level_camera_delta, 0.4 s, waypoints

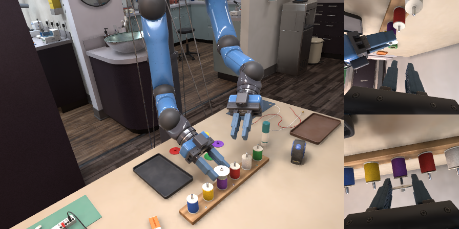R 84 510 569, 60 47 -65, 74 0 68, 44. L 151 417 612, -35 53 -77, 87 -13 -48, 21. Camera 582, -5 48 88, 99 11 0

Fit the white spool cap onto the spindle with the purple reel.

R499506500500500500486 L500500500501500501500
